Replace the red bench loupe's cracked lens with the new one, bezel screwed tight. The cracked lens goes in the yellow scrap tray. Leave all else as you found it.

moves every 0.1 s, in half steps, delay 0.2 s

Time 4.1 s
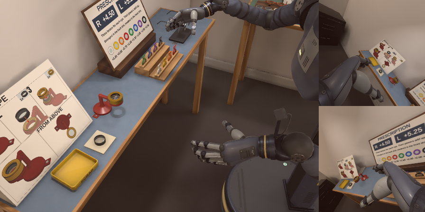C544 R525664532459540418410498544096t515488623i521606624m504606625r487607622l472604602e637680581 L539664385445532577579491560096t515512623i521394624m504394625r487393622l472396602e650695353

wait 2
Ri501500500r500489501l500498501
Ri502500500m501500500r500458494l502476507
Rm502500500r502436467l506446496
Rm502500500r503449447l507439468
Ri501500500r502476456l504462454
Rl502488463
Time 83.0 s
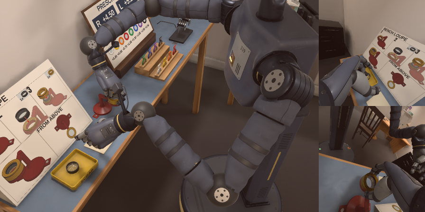C544 R459705470499600501561501420052t514513624i523580626m506579625r490543556l478542551e496640540 L444689411444564553569500573040t515491624i515415625m506457574r490460566l479461559e547693359

R501500502498578501500
R501500502498560501500
R503500501498534501500
R503500501
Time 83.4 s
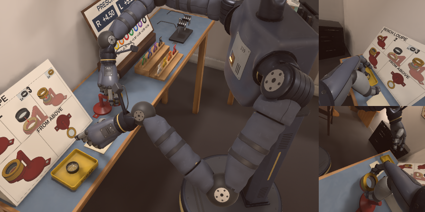C544 R458705470500600501499501400052t514513624i523580626m506579625r490543556l478542551e503636554 L444689411444564553569500573040t515491624i516415625m506457574r490460566l479461559e547693359

hold
hold
Rt502513499i500494500m500494499
R503500501500498500500t500501500i500499500m500499500
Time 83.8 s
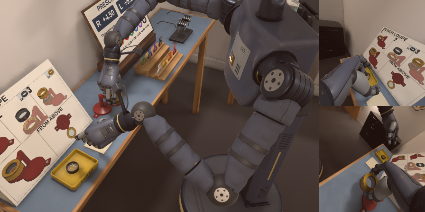C544 R458705471500600500484500401052t514513624i523580626m506579625r490543556l478542551e504633556 L444689411444564553569500573040t515491624i516415625m506457574r490460566l479461559e547693359

R503500501500488500500t500498500i500501500m500501500
R503500501500476500500t500497500i500503500m500503500
R500500500500456500500t500497500i500504500m500504500
R500500500500436500500t500494500i500507500m500506500r500499502l500499501
R500500500500422500500t501495500i500505500r500496504l501498505
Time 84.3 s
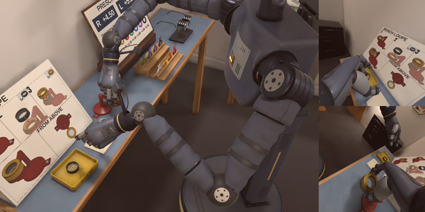C544 R459705471500600500493500400056t514511624i523582626m506582626r490543556l478542551e503635555 L444689411444564553569500573040t515491624i516415625m506457574r490460566l479461559e547693359

R499500498500412500500t501497500i500502500r500499505l500499504
R499500498500408500500r500499503l501498504
R499500498502408499500r500501505l500499504
R500500500503406501500l501499504
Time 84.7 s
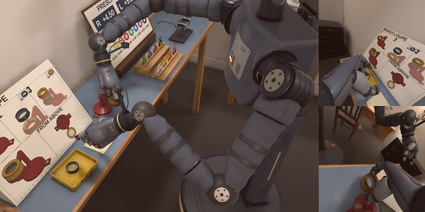C544 R459705471500600500548500413067t514506624i524588626m506587626r490540559l478540554e498640544 L444689411444564553569500573040t515491624i515415625m506457574r490460566l479461559e547693359

R500500500501406502500
R500498500501408502500t501501500r500500502
R500498500503408501500l500500501
R498500501503408501500r500499501
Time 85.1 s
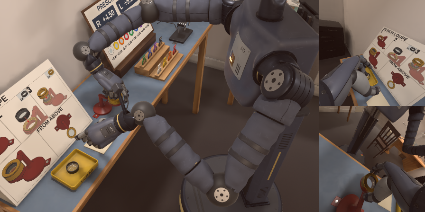C544 R459705471500600499597500474067t514506624i524588626m506588626r490541564l479539559e491641521 L444689411444564553569500573040t515491624i515415625m506457574r490460566l479461559e547693359

R498500501501408502500r500499501
R498500501502408503500e498476463
R498500501502406503500
R500500500501406502500
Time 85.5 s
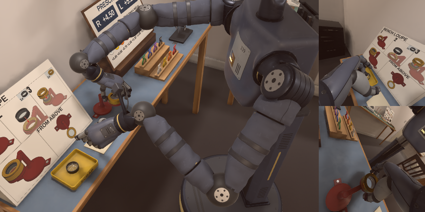C544 R459705471501600499594500535067t515506624i524588626m506588626r490540566l479539560e491640511 L444689411444564553569500573040t515491624i515415625m506457574r490460566l479461559e547693359

R500498500500408500500
R500498500500408500500
R500500500501408502500
R500500500501410502500
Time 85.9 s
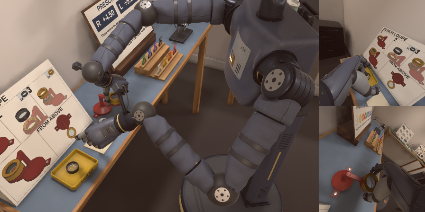C544 R459705471500600499547501588067t515506624i523588626m506588626r490540566l479539560e490634509 L444689411444564553569500573040t515491624i515415625m506457574r490460566l479461559e547693359

R500500500500410500500
R500500500500408500500
R500500500500408500500
R501498502500410500500e510466548
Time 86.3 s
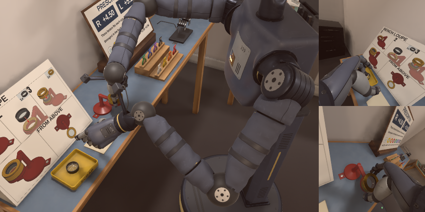C544 R459705471500600500479500598067t515506624i524588626m506588626r490540566l479539560e490627515 L444689411444564553569500573040t515491624i516415625m506457574r490460566l479461559e547693359

R501498502500410500500
R500500500500408500500
R500500500500412500500
R500498500500426500500
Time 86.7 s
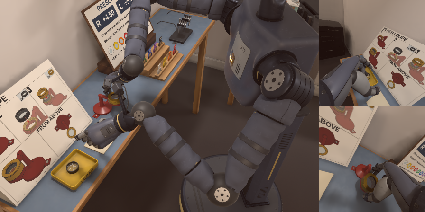C544 R459705471500600500420500560066t515506624i524588626m506588626r490540566l479539560e493620526 L444689411444564553569500573040t515491624i515415625m506457574r490460566l479461559e547693359

R501500502500442500500
R500500500498468501500
hold
hold
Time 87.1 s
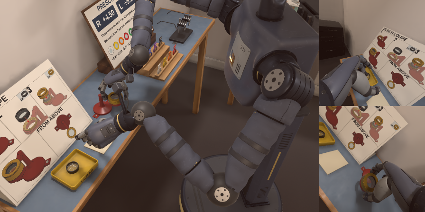C544 R459705471500600501400500506066t515506624i524588626m506588626r490540566l479539560e497618538 L444689411444564553569500573040t515491624i515415625m506457574r490460566l479461559e547693359

hold
hold
Rt500508500i500493500m500492500
Rt500512500i500490500m500488500
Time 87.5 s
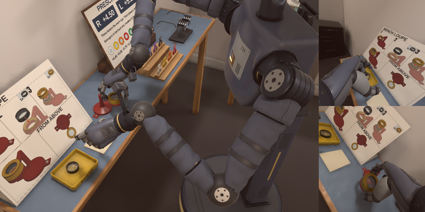C544 R459705471500600500400500502066t515506624i523588626m506588626r490540566l479539560e497618540 L444689411444564553569500573040t515491624i516415625m506457574r490460566l479461559e547693359

R500498500500504500500i500490500
R500498500500510500500t500498500i500500499m500498500
R500500500500524500500t501508499i500498499m500496498r500500499l500500499e492498477
R502500499500542500500t502517498i499494499m500492498r500500497l501500497
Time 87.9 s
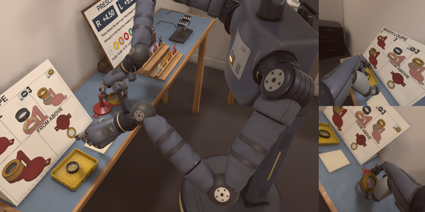C544 R459705471500600500400500505054t515512625i524581626m506580626r490540566l479539560e497618540 L444689411444564553569500573040t515491624i516415625m506457574r490460566l479461559e547693359

R500498500500566500500t502525496i499489499m500489497
R500498500500586500500t502523496r500500497l501501497
R499500498502596499500t502525496i499488499m500487497r500500497l501500497
R499498498502598499500
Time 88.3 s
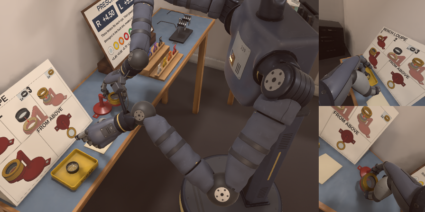C544 R459705471500600499410500543052t515513624i524580625m506579625r490540563l479539557e494619532 L444689411444564553569500573040t515491624i515415625m506457574r490460566l479461559e547693359

R500498500500596500500r500500497l500500498e490522440
R500500500500596500500t504525496r500500497l500500498
R500498500500596500500
R500498500500596500500r500501498l500501498
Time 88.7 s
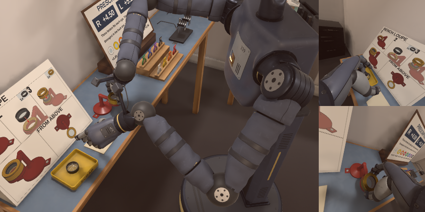C544 R459705471500600500471500596052t514513624i524580625m506579625r491540559l479539554e491626515 L444689411444564553569500573040t515491624i515415625m506457574r490460566l479461559e547693359

R498500501500596500500
R498500501500596500500e499522472
R498500501500596500500r499501499l500501499
R498500501500596500500e501520494
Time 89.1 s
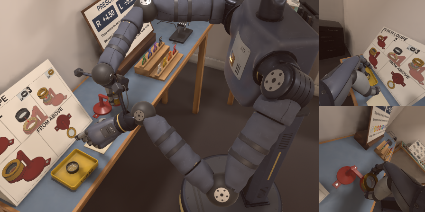C544 R459705470500600500534500594052t515513625i524580625m506579625r491541558l479540552e490632510 L444689411444564553569500573040t515491624i516415625m506457574r490460566l479461559e547693359

R498500501498596501500
R498500501498596501500r500501499l500501499
R499500503500596500500
R499500503500594500500
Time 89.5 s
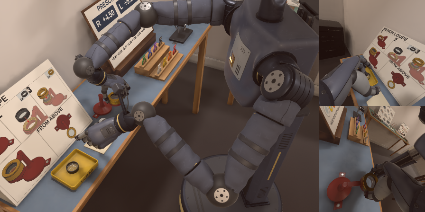C544 R459705470499600500588500547052t515513625i524580625m506579625r490541557l478541551e490636508 L444689411444564553569500573040t515491624i515415625m506457574r490460566l479461559e547694359

R499500503498578501500
R499500503498558501500
R499498503497534499500
hold
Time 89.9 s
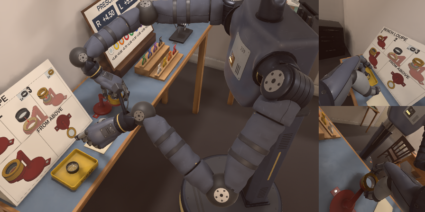C544 R459705470500600501599500485052t515513625i524580625m506579625r490542556l478542550e491639517 L444689411444564553569500573040t515491624i515415625m506457574r490460566l479461559e547694359

R501500502
hold
Rt505529494i498486498m499485496r500501500
R501500502500506500500t506537490i498482497m499481495
R501500502500512500500t506538489i498481496m500480494
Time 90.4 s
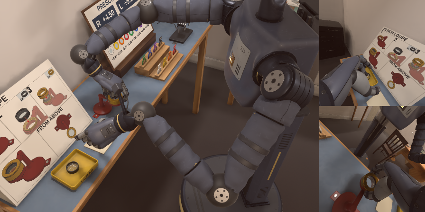C544 R459705470500600500597500475052t514513625i524580625m506579626r490542556l478542550e491639521 L444689411444564553569500573040t515491624i515415625m506457574r490460566l479461559e547694359

R501498502500520500500t506539489i498480496m500480494e501494516
R501498502500528500500
R501500502501530502500
R501500502500530500500
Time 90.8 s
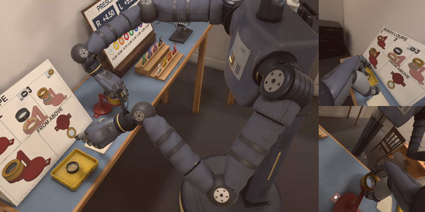C544 R459705470500600500594500467051t515514624i524580625m506579625r490543556l478542550e491639523 L444689411444564553569500573040t515491624i515415625m506457574r490460566l479461559e547693359

R501498502500530500500
R501498502500532500500
R500498500498532501500
R500498500498530501500
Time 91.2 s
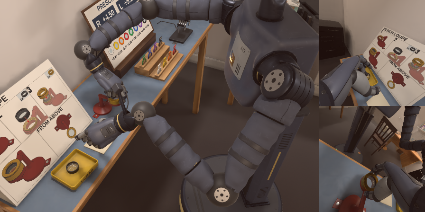C544 R459705471500600500585500447051t513514624i523579625m506579625r490543556l478542550e493639530 L444689411444564553569500573040t515491624i516415625m506457574r490460566l479461559e547693359

R500498500500522500500t510539489
R500498500500516500500
R500498500500514500500
R500500500500496500500t512539489m499479494
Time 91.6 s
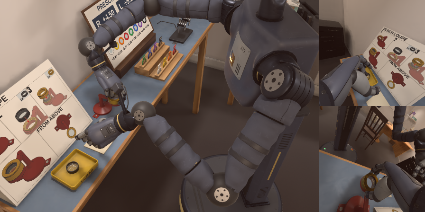C544 R459705471500600500573500431051t511514624i524579625m506579626r490543556l478542550e494638535 L444689411444564553569500573040t515491624i515415625m506457574r490460566l479461559e547693359

Rt514540488
hold
R500500500500502500500
hold
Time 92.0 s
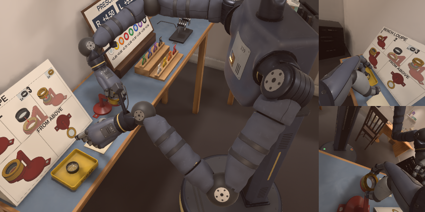C544 R459705470500600500573500432051t512514624i524579625m506579626r490543556l478542550e494638535 L444689411444564553569500573040t515491624i516415625m506457574r490460566l479461559e547693359

Rt507521497i499490499m499489498
Rt499500500i500499500m500499500
Rt500499500i500501500m500501500
Rt500498500i500503500m500503500
R500500500t501497500i500504500m500504500
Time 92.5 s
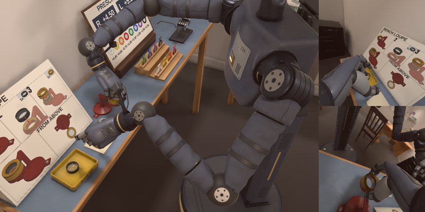C544 R459705470500600500573500432053t512512625i525580625m506580626r490543556l478542550e494638535 L444689411444564553569500573040t515491624i515415625m506457574r490460566l479461559e547693359

Rt502492500i499508500m500508500r500499502l500499501
Rt502486499i499515500m500514499r500500504l501498505
Rt502487500i499514500m500513500r500499503l500499504
Rt502492500i500507500r500498506l501498504
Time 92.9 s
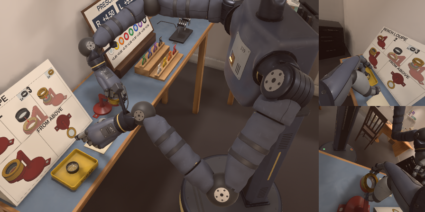C544 R459705470500600500573500431071t513504624i524589626m506589626r490542558l478541552e494638535 L444689411444564553569500573040t515491624i516415625m506457574r490460566l479461559e547693359

Rt501498500m500503500r500498505l500499504
Rl501499504
Rr500500502l500500503
R500490500r500500502
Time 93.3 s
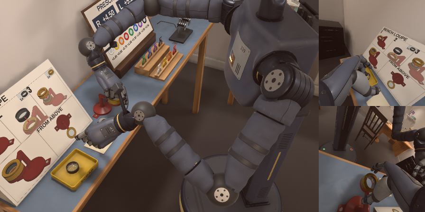C544 R459705470500600500572500431086t515496624i524597626m506597626r490540564l479539558e494638535 L444689411444564553569500573040t515491624i516415625m506457574r490460566l479461559e547693359

R501472502l500500501
R507454503499500506500
R514444507496500512500
R523448514494500520500
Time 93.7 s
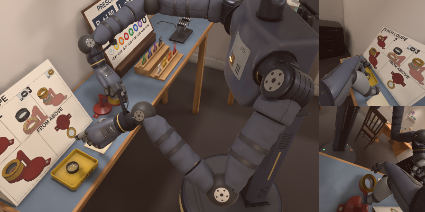C544 R459701471499600500572501431086t515496624i524597626m506597625r490540566l479539559e494637536 L444689411444564553569500573040t515491624i516415625m506457574r490460566l479461559e547693359

R534460519492500529500
R540470522492500531500
R541472523490500533500
R540474522490500533500
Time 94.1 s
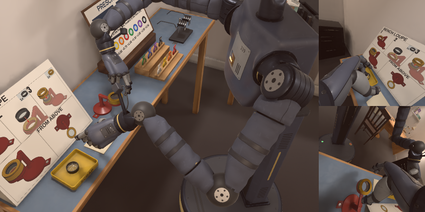C544 R465690474478597495571512431086t515496624i524597626m506597625r490540566l479539559e502629553 L444689411444564553569500573040t515491624i515415625m506457574r490460566l479461559e547693359

R540474522490500533500
R540474522490498533500
R540474522490498533500
R540476522490500533500
